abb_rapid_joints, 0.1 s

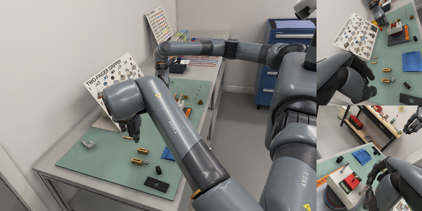R joints 73 47 -56 77 120 -85 -70, 590 -82 134, -2 5 -100, -40 91 5, 2, tips 17 32 107, 25 56 108, 6 45 63, -14 43 57. L joints 4 90 20 121 109 -74 -11, 482 319 252, 0 0 -100, -70 71 0, 12, tips 17 -32 123, 25 -62 125, 6 -61 124, -13 -40 66. Torso joints 627. Base. Camera 166 668 660, 45 -70 -55, -87 -48 -9
T_ROB_R: MoveAbsJ [72.7,47.0,-55.8,77.4,119.6,-85.3,-69.7], vmax, fine, tool0;
T_ROB_R: g_MoveTo 1.7;
T_ROB_R: Set_thumb [17.0,32.4,107.0];
T_ROB_R: Set_index [24.8,56.5,108.5];
T_ROB_R: Set_middle [5.6,44.8,63.2];
T_ROB_R: Set_ring [-13.5,42.6,56.9];
T_ROB_L: MoveAbsJ [4.1,89.5,19.6,121.2,109.1,-73.7,-10.7], vmax, fine, tool0;
T_ROB_L: g_MoveTo 12.5;
T_ROB_L: Set_thumb [16.8,-32.4,123.2];
T_ROB_L: Set_index [24.8,-61.7,124.6];
T_ROB_L: Set_middle [5.6,-61.1,124.2];
T_ROB_L: Set_ring [-13.1,-40.3,66.5];
Set_torso [626.9];
Set_base [0.0,0.0,0.0];

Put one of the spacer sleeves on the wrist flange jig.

T_ROB_R: MoveAbsJ [71.8,46.7,-56.5,77.1,119.1,-84.3,-70.8], vmax, fine, tool0;
T_ROB_R: g_MoveTo 0.5;
T_ROB_R: Set_thumb [18.3,37.9,104.8];
T_ROB_R: Set_index [24.8,50.6,105.4];
T_ROB_R: Set_middle [5.6,44.8,63.1];
T_ROB_R: Set_ring [-13.4,42.2,57.2];
T_ROB_L: g_MoveTo 12.4;
T_ROB_L: Set_thumb [16.9,-32.2,123.2];
T_ROB_L: Set_index [24.6,-61.1,124.6];
T_ROB_L: Set_middle [5.6,-60.5,124.1];
T_ROB_L: Set_ring [-13.2,-40.2,66.1];
